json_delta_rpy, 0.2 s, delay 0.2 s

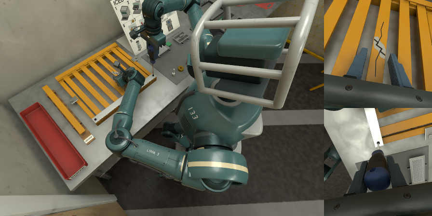R 293 -275 195, 1 1 -100, 76 -65 0, 33. L 480 -252 40, 63 -50 -59, -62 -79 1, 39. Base. Camera 212 295 743, 1 -47 -88, -99 -11 4

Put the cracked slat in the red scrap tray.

{"right": {"grip": 0.00}, "left": {"position": {"x": -9.9, "y": 8.9, "z": -3.7}, "rotation": {"roll": 0.6, "pitch": 0.6, "yaw": 0.0}}}
